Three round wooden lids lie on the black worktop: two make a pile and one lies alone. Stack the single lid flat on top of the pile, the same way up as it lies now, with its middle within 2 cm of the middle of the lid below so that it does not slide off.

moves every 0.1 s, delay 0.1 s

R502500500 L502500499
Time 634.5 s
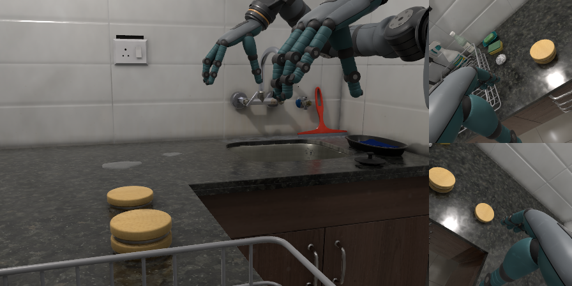C510 R510507481500600500404500472096t515488623i521606624m504606625r487607622l472604602e579484531 L534507387500600500596500528096t515512623i521394624m504394625r487393622l472396602e582475332

Rt500499499i500502499
Rt500492497i500509496m500505498r500503499
R502499499t498485492i500513493m500514492r500510495l499505497
Rt499480487i500521486m500518487r500514491l499511492
Rt499483487i500519485m500518486r500520485l498518484
Rr500514488l499513487
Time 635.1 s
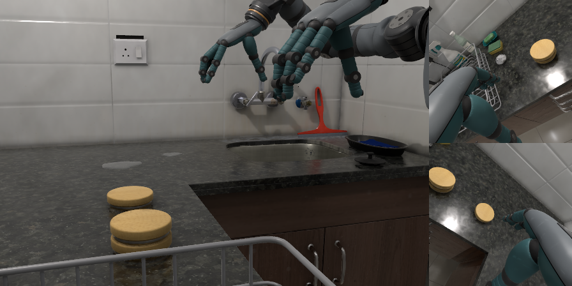C510 R510507481500600500404500472096t514477618i521613621m504615621r487613619l471607601e578484531 L534507387500600500596500528096t515512623i521394624m504394625r487393622l472396602e582475332

Rt501496495m500506495r500509492
Rl499505494
Ri500499501m500499501r500500501l500503497
R496503498499501500500t500506505i500493506m500493506r500494506l501497504
R487508495498503501500t500512510i500487510m500488510r500488510l502490510
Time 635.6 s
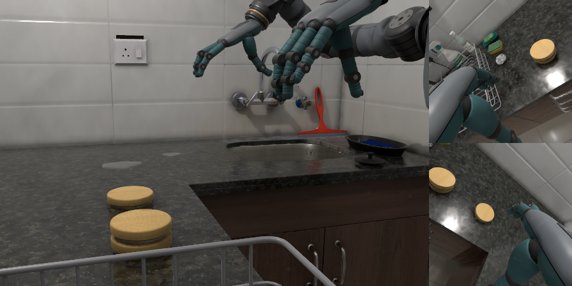C510 R510506481500600500404500472096t515464606i521629607m504630609r487630605l469625583e578484531 L534507387500600500596500528096t515512623i521394624m504394625r487393622l472396602e582475332

R478513492498505501500i500487510m500488509r500487510l502489511
R472516490498506500500t500509506i500494504m500495504r500494504l501495505
R468519488496507501500t500506503i500495503m500495503r500495503l501497503
R465522487496508501500t500504502l500497502
R464525487496508501500t500503502i500494503m500496501
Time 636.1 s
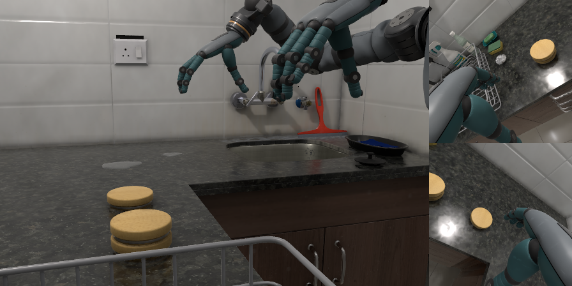C510 R499513477500600496402499480096t515477617i521616618m504618619r487617615l472615594e567496523 L534507387500600500596500528096t515512623i521394624m504394625r487393622l472396602e582475332

R463526486496508502500t500494497i500499501m500499501l500499501
R464528487496509502500t500498499
R465529488495509502500t500507502i500498501m500499501
R466530488495508502500t501522507i500490503m500494501
R467531489496508502500t500501501i500501500m500499500
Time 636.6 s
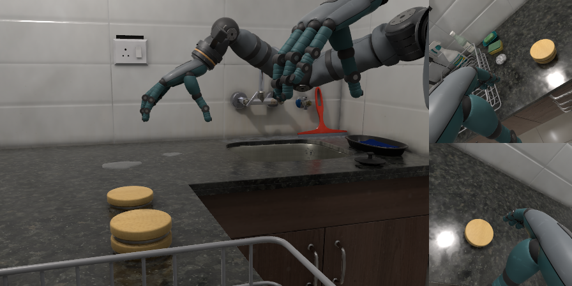C510 R476529469497599486400497498096t515479618i521613620m504614621r487615617l472612597e556506509 L534507387500600500596500528096t515512623i521394624m504394625r487393622l472396602e582475332

R469533489496509501500t500494498m500502500
R471535490495509502500
R475534491496508502500i500502499
R479530493497507502500
R484525495497506502500
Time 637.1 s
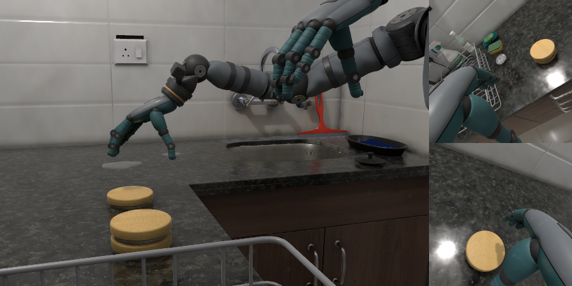C510 R458548463494597478401497513096t515480619i521614620m504614621r487615617l472612597e549512493 L534507387500600500596500528096t515512623i521394624m504394625r487393622l472396602e582475332

R490520497498505501500
R495512499499503501500
hold
R501500500500501501500
R502499500
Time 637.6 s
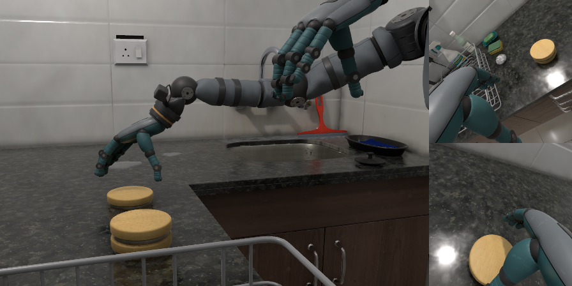C510 R452558461491597476402496520096t515480619i521614620m504614621r487615617l472612597e546512486 L534507387500600500596500528096t515512623i521394624m504394625r487393622l472396602e582475332

hold
Rt500501501i500498501m500499501l500497502
R502505501t500502501i500497501m500498500r500497502
R503514501t500509503i500494502m500496501
R503518500t500504501i500498501m500498500
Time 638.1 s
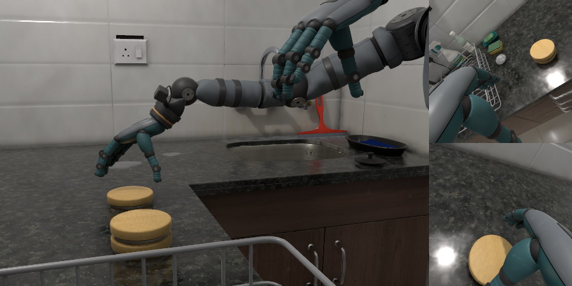C510 R452559461491597476402496520096t515481619i521612621m504613622r487614618l472609599e546513485 L534507387500600500596500528096t515512623i521394624m504394625r487393622l472396602e582475332

R502518499t500508503i500496502m500497501
R503516499t500512503i500494502m500496501
R503511500t500514503i500492502m500496501
R502505500t500492498i500504499m500502500
R502501499t500487497i500507498
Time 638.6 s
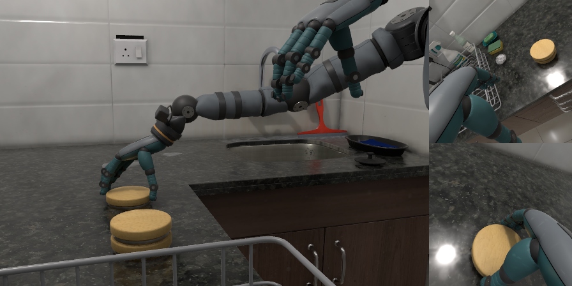C510 R452568461491597476402496520096t515495623i521604623m504608623r487612619l472609599e547515483 L534507387500600500596500528096t515512623i521394624m504394625r487393622l472396602e582475332

Rt500486496i500507498
Rt500496499i500501500r500499500l500499501
Rt500506503i500494503m500495503r500495503l500495503
Ri500492503
Rt500508503i500493503m500495502r500495502l500495503
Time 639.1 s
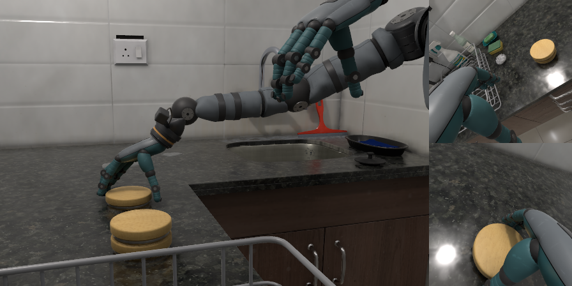C510 R452569461491597476402496520096t515483621i521610622m504610623r488610620l472607600e546515482 L534507387500600500596500528096t515512623i521394624m504394625r487393622l472396602e582475332

Rt500505502m500495501r500494500l500499501
R503499500m500495500
Rt500498499i500502499m500495500r500495500l500499501
Rt500502501i499500500m500501500r500496500l500498501
Rt500523504i499490503m500496501l500495503
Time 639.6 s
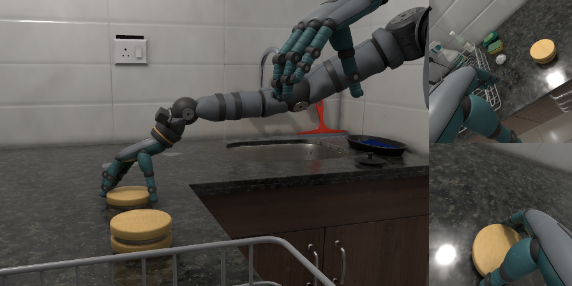C510 R452569461491597476402496520096t515489623i521604625m504603625r488602621l472604603e547515482 L534507387500600500596500528096t515512623i521394624m504394625r487393622l472396602e582475332

Rt501543503i499481504m500491501r500499500
Rt502554498i500473504m500486500r500492501
Rt502551498m500485500
Rt501549497i499472504m501484500r501490501
Rm501483500
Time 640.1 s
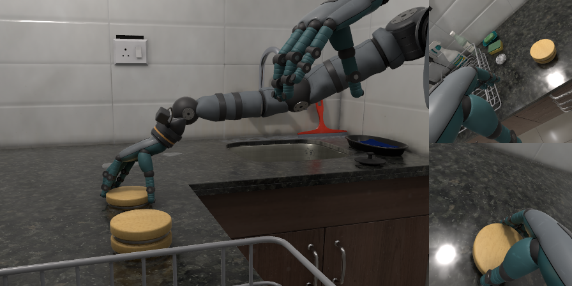C510 R452569461491597476402496520092t516496625i522604625m504604625r487600621l472599605e547515482 L534507387500600500596500528096t515512623i521394624m504394625r487393622l472396602e582475332

Rt500548497
hold
R502498499
R502496499
R502492499
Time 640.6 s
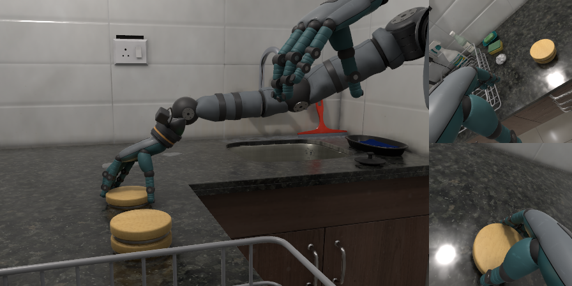C510 R452569461491597476402496520092t516496625i522604625m504603625r487600621l472598605e547515482 L534507387500600500596500528096t515512623i521394624m504394625r487393622l472396602e582475332

R503488500
R503484499t499548497
R503481498
R503476495
R504474492
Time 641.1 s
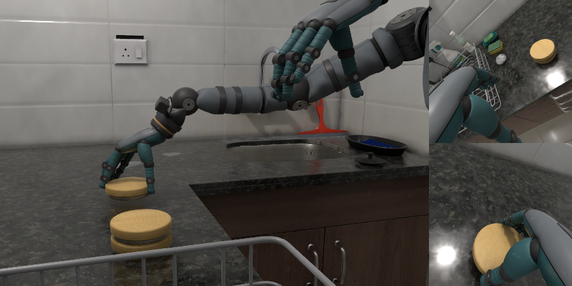C510 R452562461491597476402496520092t516496625i522604625m504604625r487600621l472598605e547514485 L534507387500600500596500528096t515512623i521394624m504394625r487393622l472396602e582475332

R505476489
R506480487t498547497r502490501e496493499
R505487489
hold
R502499498
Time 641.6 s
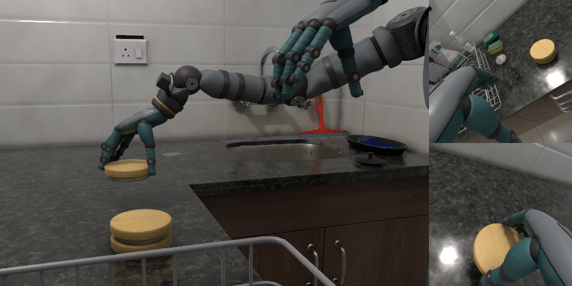C510 R454552456490597476402495521092t515496625i522604625m504603625r487600621l472598605e546512486 L534507387500600500596500528096t515512623i521394624m504394625r487393622l472396602e582475332

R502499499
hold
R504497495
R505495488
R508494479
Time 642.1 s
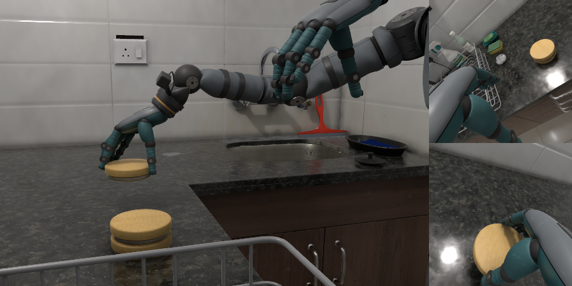C510 R454551455491597476402496521092t514496625i522603625m504603625r488600621l472598605e546512486 L534507387500600500596500528096t515512623i521394624m504394625r487393622l472396602e582475332

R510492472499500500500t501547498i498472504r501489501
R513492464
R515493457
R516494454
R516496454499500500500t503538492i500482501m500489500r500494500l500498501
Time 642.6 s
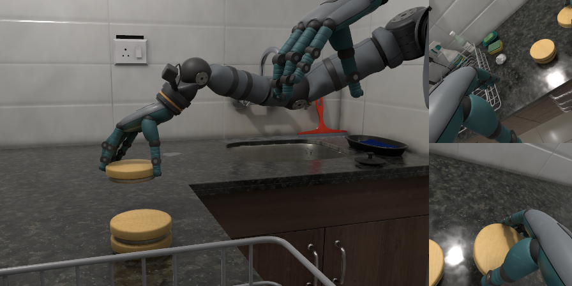C510 R459547437491596475402496521068t514511627i521591628m504597626r488596622l472598605e545514480 L534507387500600500596500528096t515512623i521394624m504394625r487393622l472396602e582475332

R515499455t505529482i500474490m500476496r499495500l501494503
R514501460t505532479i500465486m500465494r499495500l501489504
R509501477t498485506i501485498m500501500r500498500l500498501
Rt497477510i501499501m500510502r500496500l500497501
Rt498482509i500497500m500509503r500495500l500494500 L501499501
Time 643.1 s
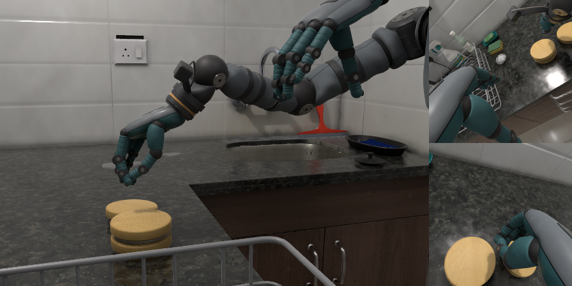C510 R466547416491596474402496521000t517555615i521561625m504563623r487586622l473590609e545515468 L534507386500600500596500528096t515512623i521394624m504394625r487393622l472396602e582475332

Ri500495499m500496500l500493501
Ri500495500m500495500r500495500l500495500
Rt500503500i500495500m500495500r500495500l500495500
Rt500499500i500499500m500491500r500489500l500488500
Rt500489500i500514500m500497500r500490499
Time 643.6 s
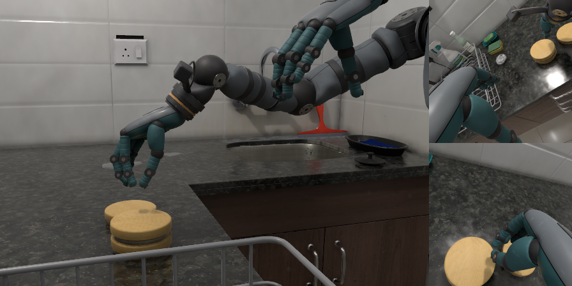C510 R466547416491596474402496521010t515537624i521554625m504571625r488579622l473583609e545515468 L534507386500600500596500528096t515512623i521394624m504394625r487393622l472396602e582475332

Rt500482500i500518500m500506500r500498499l500497500
Rt500480500i500522500m500514500r500508500l500507500
Rt500481500i500521500m500517500r500514500l500514500
Rt500481500i500520500m500517500r500516500l500515499
Rt500481500i500519500m500517500r500518500l500515497
